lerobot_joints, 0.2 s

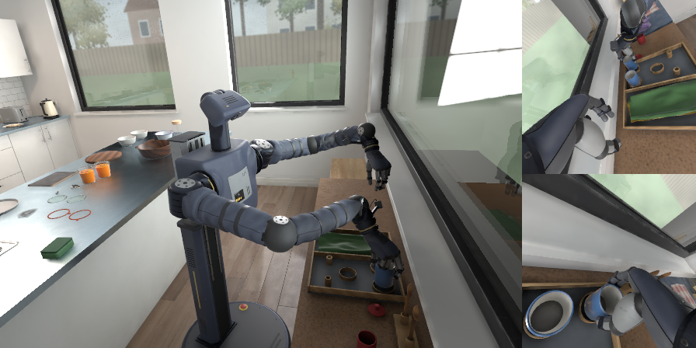R joints 83 5 -92 73 48 -85 91, 632 25 85, -1 0 -100, 94 -33 -1, 50, tips 15 14 125, 24 79 125, 6 79 125, -10 42 56, -22 42 51. L joints 64 71 -44 98 98 -78 -22, 522 359 224, 0 0 -100, -70 71 1, 40, tips 15 -20 125, 24 -74 126, 6 -75 126, -10 -41 66, -21 -39 59. Torso joints 648. Base. Camera 739 -858 768, -49 79 -37, 86 50 -7
{"right_j1.pos": 83.4, "right_j2.pos": 5.0, "right_j3.pos": -92.4, "right_j4.pos": 73.2, "right_j5.pos": 47.7, "right_j6.pos": -85.2, "right_j7.pos": 90.7, "right_grip.pos": 52, "right_thumb_x.pos": 14.8, "right_thumb_y.pos": 13.9, "right_thumb_z.pos": 124.6, "right_index_x.pos": 24.4, "right_index_y.pos": 78.7, "right_index_z.pos": 125.4, "right_middle_x.pos": 6.5, "right_middle_y.pos": 79.1, "right_middle_z.pos": 125.1, "right_ring_x.pos": -9.6, "right_ring_y.pos": 42.0, "right_ring_z.pos": 55.8, "right_little_x.pos": -21.9, "right_little_y.pos": 41.8, "right_little_z.pos": 50.8, "left_j1.pos": 63.7, "left_j2.pos": 71.1, "left_j3.pos": -44.0, "left_j4.pos": 97.6, "left_j5.pos": 98.1, "left_j6.pos": -77.6, "left_j7.pos": -22.0, "left_grip.pos": 41, "left_thumb_x.pos": 15.0, "left_thumb_y.pos": -19.6, "left_thumb_z.pos": 124.6, "left_index_x.pos": 23.7, "left_index_y.pos": -74.3, "left_index_z.pos": 125.6, "left_middle_x.pos": 6.1, "left_middle_y.pos": -74.5, "left_middle_z.pos": 125.6, "left_ring_x.pos": -9.6, "left_ring_y.pos": -40.7, "left_ring_z.pos": 65.6, "left_little_x.pos": -21.0, "left_little_y.pos": -39.4, "left_little_z.pos": 59.4, "t1.pos": 647.5, "forward.pos": 0.0, "left.pos": 0.0, "turn_left.pos": 0.0}

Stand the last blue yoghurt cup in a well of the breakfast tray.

{"right_j1.pos": 83.3, "right_j2.pos": 5.1, "right_j3.pos": -92.4, "right_j4.pos": 73.3, "right_j5.pos": 47.5, "right_j6.pos": -85.0, "right_j7.pos": 90.8, "right_grip.pos": 37, "right_thumb_x.pos": 17.8, "right_thumb_y.pos": 49.0, "right_thumb_z.pos": 115.4, "right_index_x.pos": 22.0, "right_index_y.pos": 59.7, "right_index_z.pos": 121.3, "right_middle_x.pos": 6.0, "right_middle_y.pos": 60.9, "right_middle_z.pos": 120.2, "right_ring_x.pos": -9.6, "right_ring_y.pos": 41.9, "right_ring_z.pos": 56.3, "right_little_x.pos": -21.5, "right_little_y.pos": 41.8, "right_little_z.pos": 50.7, "left_j1.pos": 63.7, "left_j2.pos": 71.1, "left_j3.pos": -44.0, "left_j4.pos": 97.6, "left_j5.pos": 98.1, "left_j6.pos": -77.5, "left_j7.pos": -22.1, "left_grip.pos": 42, "left_thumb_x.pos": 15.1, "left_thumb_y.pos": -19.4, "left_thumb_z.pos": 124.6, "left_index_x.pos": 23.7, "left_index_y.pos": -74.1, "left_index_z.pos": 125.6, "left_middle_x.pos": 6.1, "left_middle_y.pos": -74.6, "left_middle_z.pos": 125.6, "left_ring_x.pos": -9.7, "left_ring_y.pos": -40.7, "left_ring_z.pos": 65.4, "left_little_x.pos": -20.8, "left_little_y.pos": -39.4, "left_little_z.pos": 59.3, "t1.pos": 647.6, "forward.pos": 0.0, "left.pos": 0.0, "turn_left.pos": 0.0}
